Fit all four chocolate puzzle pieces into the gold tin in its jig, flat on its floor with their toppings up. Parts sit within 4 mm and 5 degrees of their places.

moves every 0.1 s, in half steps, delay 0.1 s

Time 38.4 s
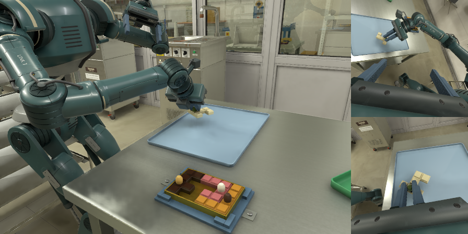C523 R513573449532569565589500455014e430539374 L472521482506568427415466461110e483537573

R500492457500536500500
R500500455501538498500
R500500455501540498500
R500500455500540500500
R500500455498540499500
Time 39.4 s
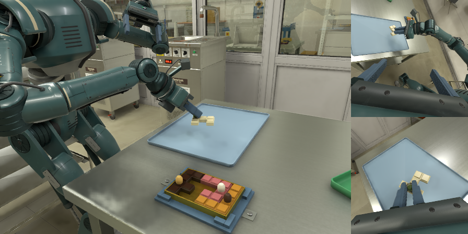C523 R513572426566569529541500409014e415539365 L472521482506568427415466461110e483537573

R497500455500540500500
R498498453500540500500
R497500455500540500500
R498500453498538499500
R497502455500538500500
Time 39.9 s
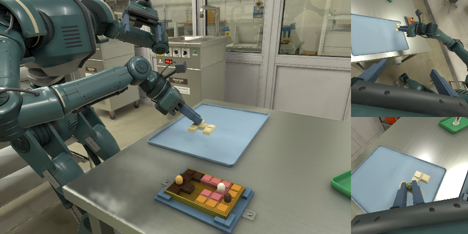C523 R513572415572569505506500400014e413542366 L472521482506568427415466461110e483537573

R497500455500540500500
R497498455500540500500e510504506
R497500455499540502500
R497500455498540499500
R497500455498540499500
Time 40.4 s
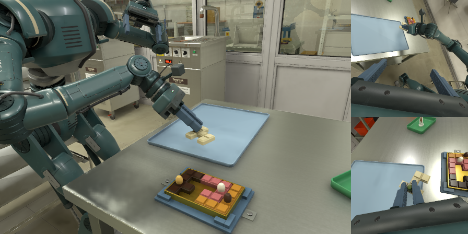C523 R512572402569569479471500404014e415544368 L472521482506568427415466461110e483537573

R496500456500538500500
R496498454500540500500
R497498455500540500500e522494509
R497498455500540500500e526478501
R496498456498538499500e528466495
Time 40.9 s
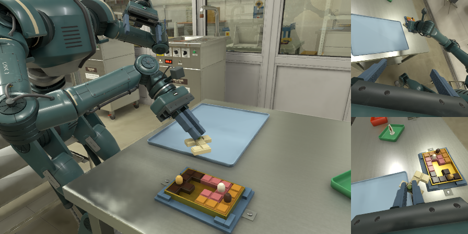C523 R512572391558569456439500421014e420544370 L472521481506568427415466461110e482537573

R494498455498538499500e528464495
R496498454500540500500e528464498
R497498455500540500500e531464501
R496500456500540500500e528464501
R494498455500540500500e529464504
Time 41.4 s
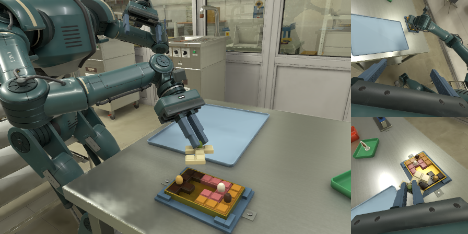C523 R511572379539569439416500446014e428534370 L472522482506568427415466461110e483537573

R494498455500540500500e529466507
R495500458500538500500e527470508
R496502459500538500500e528474511
R496504462500536500500e526476513
R497510468500530500500e523482513
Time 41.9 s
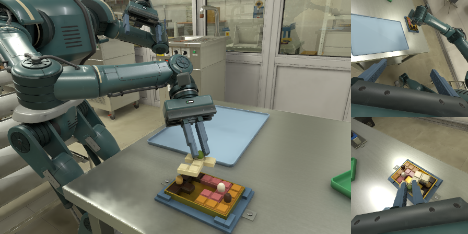C523 R510572367515569429402500479014e435527372 L472522482506568427415466461110e483537573

R497510476500522500500e518484510
R499508486500514500500e512488508
R499504492e503496503
hold
hold
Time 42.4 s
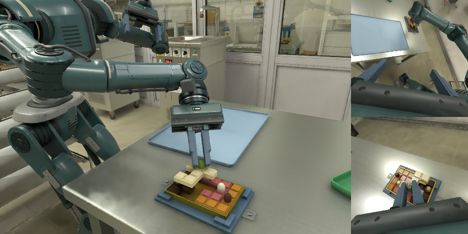C523 R510574363504569428400499493014e438525374 L472522482506568427415466461110e482537573

hold
R501500498
R503500497501500498500e501490498
R501502496e498488496
R501506496e500488497
R500514497
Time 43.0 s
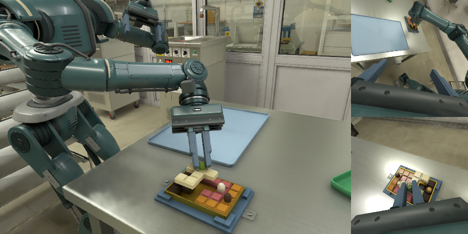C523 R510575362505569428400500493014e438523373 L472521482506568427415466461110e482537573

R501518498
R500522500
R500522500
R500520500
R502518501
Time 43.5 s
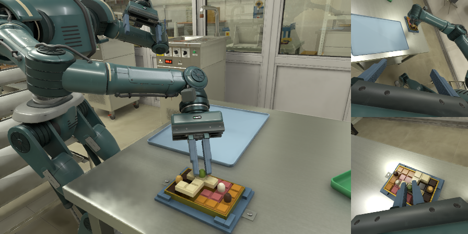C523 R510580362505569428400500493014e438525374 L472521482506568427415466461110e482537573

R502514501
R500512500
R498508499
R498506499
R500502500
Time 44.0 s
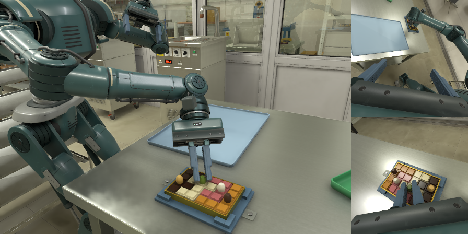C523 R510583362505570428400500493014e438526375 L472521481506568427415466461110e482537573

hold
hold
R500500500500498500509
hold
R500500500500500500500
hold
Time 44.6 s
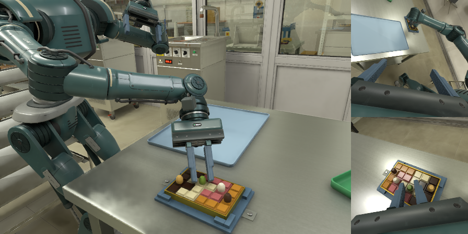C523 R510583362505569428400500492023e438526375 L472521482506568427415466461110e482537573

R500496500
R500488500
R500474500
R500458503
R497448513500500500522
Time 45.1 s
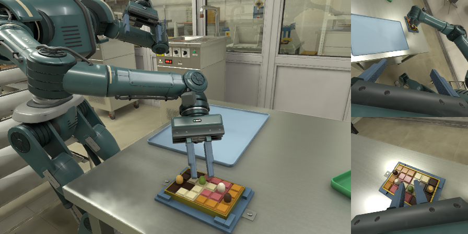C523 R510578362505569428400500493023e438524374 L472521482506568427415466461110e482537573

R492442527e504462493
R488446538e505456494
R486450543e505456497
R487466542e509464502
R489480533e506474502
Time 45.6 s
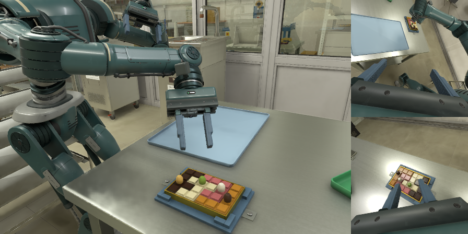C523 R507565371506569428400500492045e439514373 L472521481506568427415466461110e482537573

R493494520e502486501
hold
hold
hold
hold
